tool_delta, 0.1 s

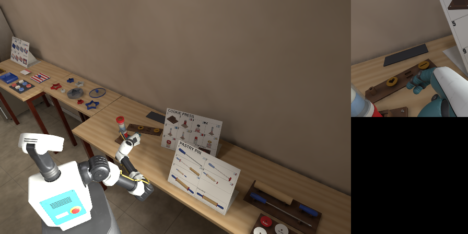R -399 1245 1285, -49 57 66, 82 3 58, 77, tips 15 1 125, 24 93 126, 6 93 126, -10 41 66, -21 39 60. Base. Camera 1380, -4 64 77, 100 6 0

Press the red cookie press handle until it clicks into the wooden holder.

R500500500500500500501t500500500i500500500r500500499l500500500 B500500500
